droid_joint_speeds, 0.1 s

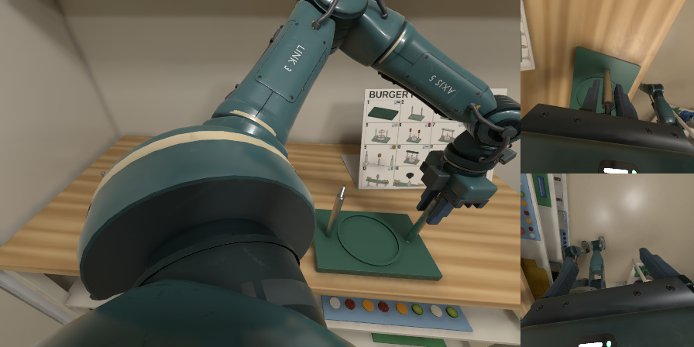R joints -9 120 31 128 -55 86 -132, 307 -281 263, 0 0 -100, 0 -100 0, 110. L joints -52 141 36 96 -60 63 18, 486 265 126, 0 -1 -100, -31 -95 1, 26. Torso joints 424. Base. Head 72 39. Camera 55 81 483, 23 74 -64, 95 -30 0

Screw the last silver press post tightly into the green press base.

[0.02, 0.01, 0.01, -0.02, 0.03, 0.03, -0.01, 0.00, 0.09, 0.05, -0.13, 0.02, 0.11, -0.08, 2.15, 0.76, -0.011, 0.000, 0.000, 0.00, 0.00, 0.00]
